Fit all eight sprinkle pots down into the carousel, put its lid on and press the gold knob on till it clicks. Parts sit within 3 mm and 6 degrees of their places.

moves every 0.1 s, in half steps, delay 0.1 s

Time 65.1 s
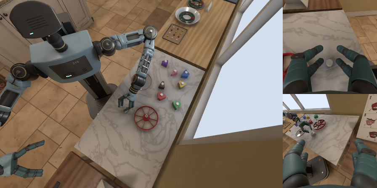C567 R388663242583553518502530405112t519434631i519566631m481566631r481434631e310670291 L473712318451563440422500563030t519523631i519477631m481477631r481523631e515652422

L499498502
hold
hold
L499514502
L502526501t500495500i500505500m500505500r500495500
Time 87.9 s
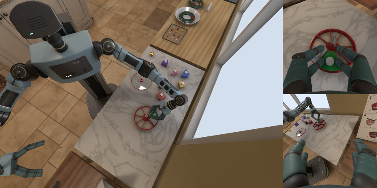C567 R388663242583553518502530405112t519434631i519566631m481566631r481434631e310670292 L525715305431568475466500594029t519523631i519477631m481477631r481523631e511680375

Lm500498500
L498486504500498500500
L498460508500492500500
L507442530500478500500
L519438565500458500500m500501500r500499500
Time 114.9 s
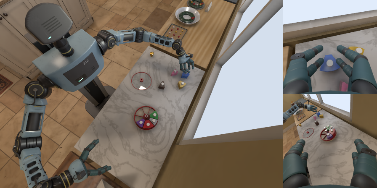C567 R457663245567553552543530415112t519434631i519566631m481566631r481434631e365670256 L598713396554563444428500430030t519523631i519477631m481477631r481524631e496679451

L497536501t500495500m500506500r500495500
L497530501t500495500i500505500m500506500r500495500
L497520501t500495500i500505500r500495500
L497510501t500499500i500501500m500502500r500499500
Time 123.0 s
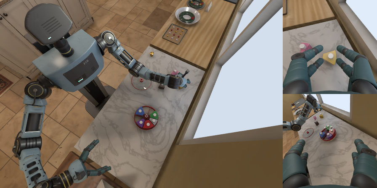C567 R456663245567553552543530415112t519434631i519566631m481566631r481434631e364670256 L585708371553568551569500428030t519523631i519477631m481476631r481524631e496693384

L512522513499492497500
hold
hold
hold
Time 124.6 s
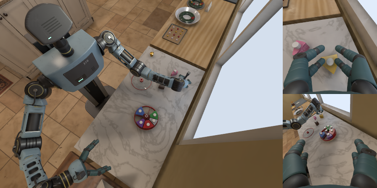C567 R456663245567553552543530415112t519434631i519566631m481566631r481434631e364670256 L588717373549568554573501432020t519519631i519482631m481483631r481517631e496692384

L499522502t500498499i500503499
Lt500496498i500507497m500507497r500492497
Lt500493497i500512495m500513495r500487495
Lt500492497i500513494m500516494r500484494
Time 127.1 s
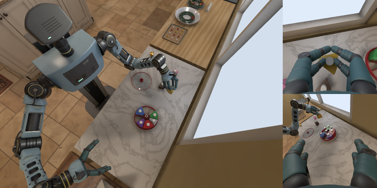C567 R456663245567553552543530415112t519434631i519566631m481566631r481434631e365670256 L557698348548568445423501436004t519512629i519492628m481483631r481517631e483711411

L445494463499580502500t500494498i500508497m500516494r500484494
L443492462499582502500i500510496
L443492462499582502500t500496498i500507497
L443492462499582502500i500503498e542468487
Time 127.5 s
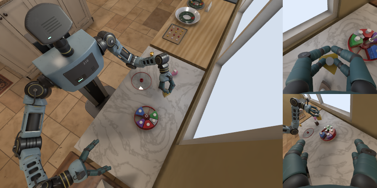C567 R456663245567553552543530415112t519434631i519566631m481566631r481434631e365670256 L548697341521568430404501472000t519509628i519495627m481484631r481516631e486709411

L443492462499580502500t500504501i500494502m500506498r500494498e552458499
L443492462499580502500t500506502i500491503m500503499r500497499e559448507
L441492462499580502500t500504502i500495502m500506498r500494498e559440503
L440492463499580502500t500497499i500504498m500512495r500487495e559434494
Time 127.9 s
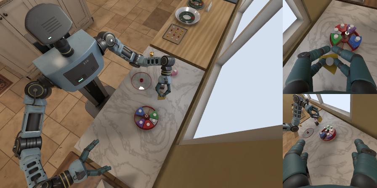C567 R456663245567553552543530415112t519434631i519566631m481566631r481434631e365670256 L536696333483569429403501525006t519513629i519490628m481483631r481517631e497700411

L438494462499580502500t500493498i500509496m500516494r500484494e556430481
L438496462501580503500e554426469
L437498460501580503500t500497499m500515494r500485494e546426452
L436500459499580502500t500501500i500499501m500511496r500489496e538426436
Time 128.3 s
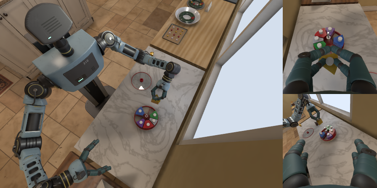C567 R456663245567553552543530415112t519434631i519566631m481566631r481434631e364670256 L525695326452569446425501567000t519509628i519496626m481484630r481516631e506688407

L435508456499578502500t500506502i500492503m500503499r500497499e527428424
L436518459500576500500t500506502i500492503e515432416
L449536468500564500500t500501500i500499501m500509497r500491497e503448423
L467546481500550500500t500494498i500508497m500515494r500484494e496464437
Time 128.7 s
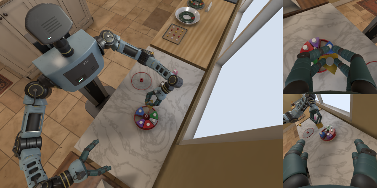C567 R457663245567553552543530415112t519434631i519566631m481566631r481434631e364670256 L513698319432568473464500593008t519514630i519490629m481483631r481517631e509677395

L484538492500528500500i500509496m500516494
Lt500496498m500515494
hold
L498500504t500504501i500494502m500506498r500494498
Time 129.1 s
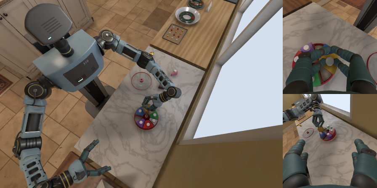C567 R456663245567553552543530415112t519434631i519566631m481566631r481434631e364670256 L510704317428568486480500598000t519509628i519496626m481484631r481516631e509675390

L498500504498500499500t500506502i500492503m500503499r500497499
Lt500504502i500495502m500506498r500494498
Lt500497499i500504498m500512495r500487495
Lt500494498i500509497m500516494r500484494
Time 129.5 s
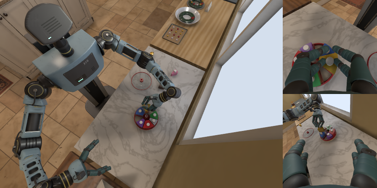C567 R456663245567553552543530415112t519434631i519566631m481566631r481434631e364670256 L510704318428568485480500598007t519514630i519490629m481483631r481517631e509675390

L501500503501502498500i500508497
L501504503504506497500m500515494r500485494
L501510503504508497500i500502499m500514494r500486494e499484484
L501518503t500505502i500492503m500504499r500496499e500486491
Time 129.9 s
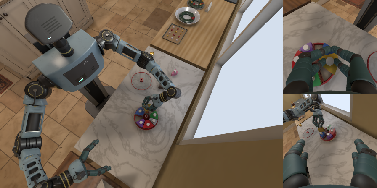C567 R456663245567553552543530415112t519434631i519566631m481566631r481434631e364670256 L510704318429569487482499598000t519509628i519496626m481484630r481516631e508674389

L501528503t500506502i500491503m500503499r500497499
L500534504t500504502i500493503m500504499r500496499
L498536504t500498499i500503499m500511496r500489496
L498534504t500493497i500510496m500516494r500484494
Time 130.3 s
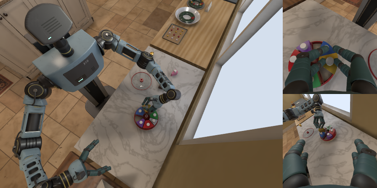C567 R456663245567553552543530415112t519434631i519566631m481566631r481434631e364670256 L511709318429569489484499599009t519514630i519489629m481483631r481517631e508675389

L499528502r500484493
L498524504
L498518504t500501500i500500499m500512495r500488495
L498512504t500507502i500491502m500503498r500497498
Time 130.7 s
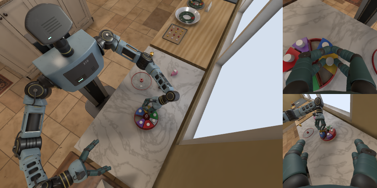C567 R456663245567553552543530415112t519434631i519566631m481566631r481434631e364670256 L511714318429569489484499599000t519509628i519496627m481484631r481516631e508676388

Lt500513503i500483504m500494500r500505500
Lt500512503i500483505m500493501r500507501
Li500488503m500492501r500508501
Lm500496500r500505500
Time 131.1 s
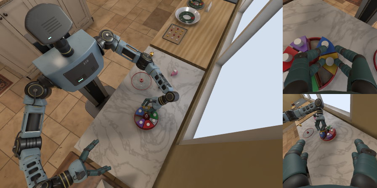C567 R456663245567553552543530415112t519434631i519566631m481566631r481434631e364670256 L511715318429569489484499599024t519521631i519481631m481479631r481521631e507677388

Lm500497500r500502500
Lt500501500
L500482504500496500500
L503458508500492500500m500500501
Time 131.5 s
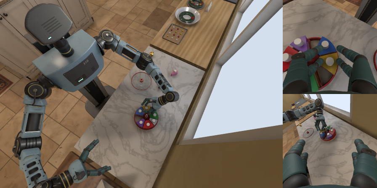C567 R456663245567553552543530415112t519434631i519566631m481566631r481434631e364670256 L511715318429569489483499599030t519523631i519477631m481476631r481524631e508677388

L518440527499480502500
L539438555498466504500m500501500
L562450582498450504500
L573466599497440505500e517500640
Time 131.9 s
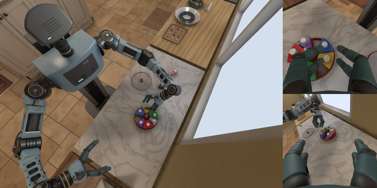C567 R456663244567553553543530415112t519434631i519566631m481566631r481434631e364670256 L515706323431569479470499596030t519524631i519477631m481476631r481524631e510676395

L579480606497434505500
L580490609495432506500
L580494609495430506500
L581496607496428504500
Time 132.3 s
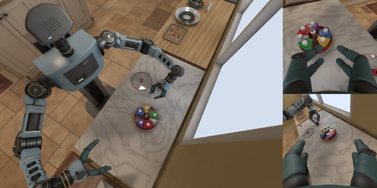C567 R457663245567553552543530415112t519434631i519566631m481566631r481434631e364670256 L528703340442566452436500577030t519524631i519477631m481477631r481524631e511676421

L581498607496426504500
L581500607496426503500
L579500606495426502500
L577498606495426502500
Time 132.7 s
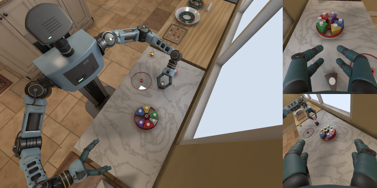C567 R457663245567553552543530415112t519434631i519566631m481566631r481434631e365670256 L543703358467563430409500542030t519524631i519477631m481477631r481524631e504670445

L575498605493428501500
L576498603494430499500e460374549
L580502605494430499500e463404533
L579504606496430498500e463440529
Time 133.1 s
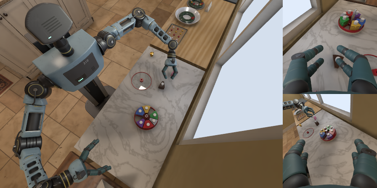C567 R456663245567553552543530415112t519434631i519566631m481566631r481434631e365670256 L558703377503560420400500496030t519524631i519477631m481477631r481524631e495646460

L578512608496434498500e467470526
L573520604496438498500e472498524
L560536586496448498500e481520520
L542550559496458498500e487536516
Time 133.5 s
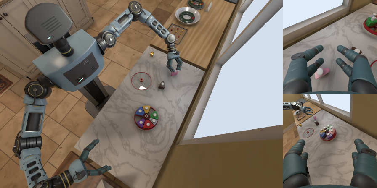C567 R457663245567553552543530415112t519434631i519566631m481566631r481434631e365670256 L572706396532558425408500460030t519524631i519477631m481477631r481524631e489643464

L522546531498474499500
L509530509
L500510500
hold
